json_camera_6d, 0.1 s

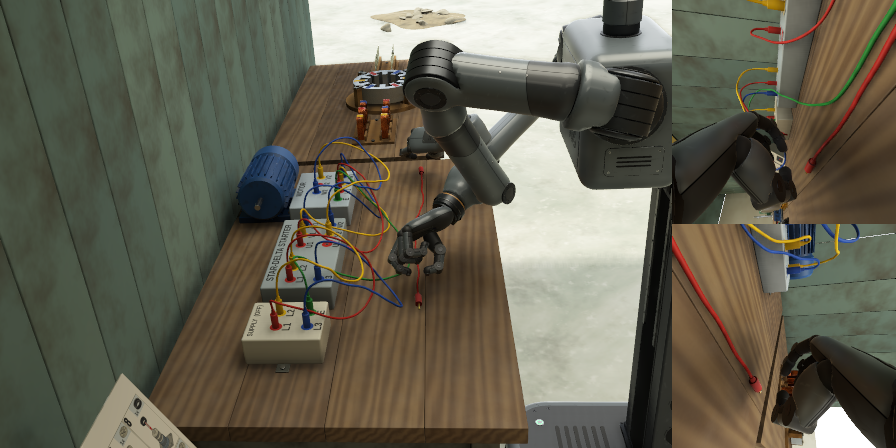R 222 -178 1923, 7 21 98, -97 -20 12, 10, tips 17 28 108, 26 65 109, 6 44 75, -13 40 67. L 157 97 1417, -1 93 -37, 99 6 12, 10, tips 17 -28 108, 26 -65 109, 6 -43 75, -13 -41 67. Base. Camera 814, -10 -88 -47
{"right": {"position": [0.222, -0.178, 1.923], "rotation": [-0.216, 0.958, -0.188, -0.974, -0.196, 0.116], "gripper": 0.010, "thumb": [0.017, 0.028, 0.108], "index": [0.026, 0.065, 0.109], "middle": [0.006, 0.044, 0.075], "ring": [-0.013, 0.040, 0.067]}, "left": {"position": [0.157, 0.097, 1.417], "rotation": [-0.137, 0.364, 0.921, 0.991, 0.061, 0.123], "gripper": 0.010, "thumb": [0.017, -0.028, 0.108], "index": [0.026, -0.065, 0.109], "middle": [0.006, -0.043, 0.075], "ring": [-0.013, -0.041, 0.067]}, "base": [0.000, 0.000, 0.000]}

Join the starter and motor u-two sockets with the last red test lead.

{"right": {"position": [0.222, -0.175, 1.924], "rotation": [-0.214, 0.958, -0.192, -0.974, -0.194, 0.114], "gripper": 0.011, "thumb": [0.017, 0.027, 0.108], "index": [0.026, 0.065, 0.109], "middle": [0.006, 0.045, 0.075], "ring": [-0.013, 0.040, 0.067]}, "left": {"position": [0.157, 0.100, 1.418], "rotation": [-0.136, 0.362, 0.922, 0.991, 0.061, 0.122], "gripper": 0.010, "thumb": [0.017, -0.028, 0.108], "index": [0.025, -0.065, 0.109], "middle": [0.006, -0.043, 0.075], "ring": [-0.013, -0.041, 0.066]}, "base": [0.000, 0.000, 0.000]}
